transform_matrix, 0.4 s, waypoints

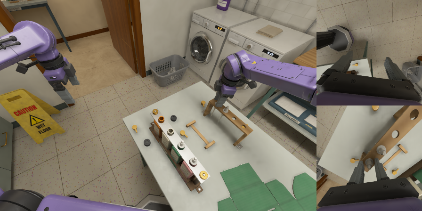R 591 -220 146, 0 0 -100, -100 -1 0, 32. L 465 401 256, 0 0 -100, 95 31 0, 93. Base. Camera 126 10 649, 62 8 -78, 13 -99 0
right matrix: 0.007 -1.000 0.000 0.591 -1.000 -0.007 -0.003 -0.220 0.003 0.000 -1.000 0.146; gripper: 0.032
left matrix: -0.314 0.950 -0.002 0.465 0.949 0.314 0.003 0.401 0.004 -0.001 -1.000 0.256; gripper: 0.093
base: 0.000 0.000 0.000

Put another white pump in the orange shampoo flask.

right matrix: 0.007 -1.000 0.002 0.591 -1.000 -0.007 -0.003 -0.219 0.003 -0.002 -1.000 0.141; gripper: 0.000
left matrix: -0.314 0.949 -0.002 0.465 0.949 0.314 0.003 0.402 0.004 -0.001 -1.000 0.256
